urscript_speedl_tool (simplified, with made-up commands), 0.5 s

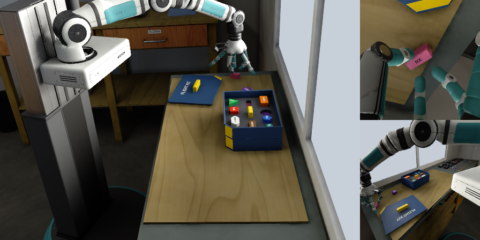R 197 851 1855, 0 100 0, 58 0 81, 37, tips 0 -27 147, 113 -37 129, 16 22 147, -15 21 146, -113 -36 129. Base. Camera 1708, -4 52 86, 100 8 0

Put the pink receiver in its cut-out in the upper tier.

speedl(in_tool([0.000, -0.003, 0.000, 0.00, 0.00, 0.00]), a=5)
rq_move(195)
set_thumb([0.000, 0.000, 0.000])
set_index([0.000, 0.000, 0.000])
set_middle([0.000, 0.000, 0.000])
set_ring([0.000, 0.000, 0.000])
set_little([0.000, 0.000, 0.000])
set_base([0.000, 0.000, 0.000])
